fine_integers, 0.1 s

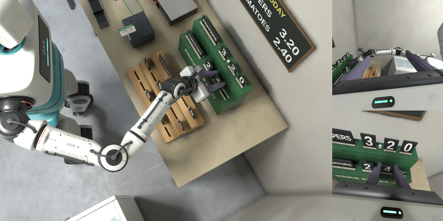R 737 -89 173, 74 28 -61, 35 -94 0, 44. L 336 80 516, 30 -93 -20, -87 -36 35, 128. Base. Camera 460 -500 1312, 5 26 -96, 99 -13 2
73693,-8929,17347,-26461,-4837,-12989,4396,33590,7963,51608,17175,-8220,10785,12800,0,0,0

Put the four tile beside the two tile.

73682,-8938,16962,-26464,-4833,-12986,3293,33588,7970,51609,17175,-8220,10786,12800,2,-3,-1
